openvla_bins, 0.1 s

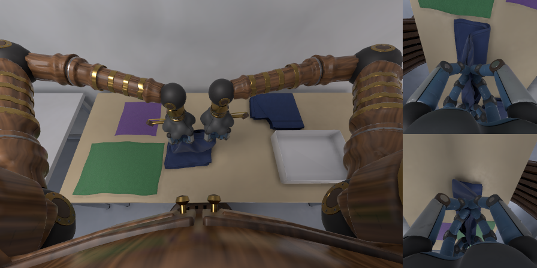R 61 4 750, 0 47 88, -65 67 -36, 8, tips 0 -15 174, 9 -4 171, 0 13 173, -13 -1 172. L -87 16 747, 0 46 89, -77 -57 30, 8, tips 0 14 173, 11 1 173, 0 -14 173, -10 5 172. Base. Camera 1704, 0 -47 -89

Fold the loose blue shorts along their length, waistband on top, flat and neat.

129 140 130 128 128 128 0 128 128 128 128 128 128 128 128 128 128 128 128 129 140 131 128 128 128 0 128 128 128 128 128 128 128 128 128 128 128 128 128 128 128
